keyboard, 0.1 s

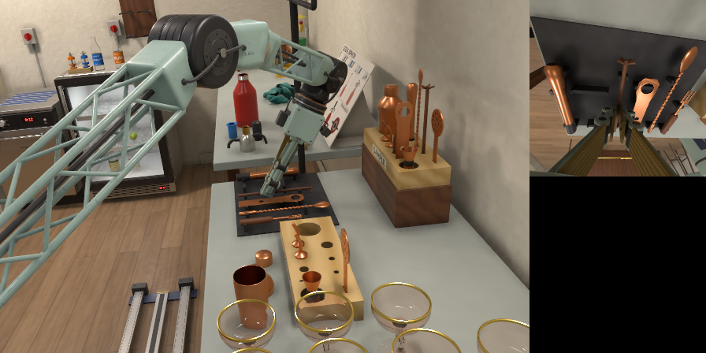R -36 576 1143, -49 86 -14, 8 -12 -99, 7. Camera 613, -4 43 90, 100 8 0

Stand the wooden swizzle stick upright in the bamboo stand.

> x7
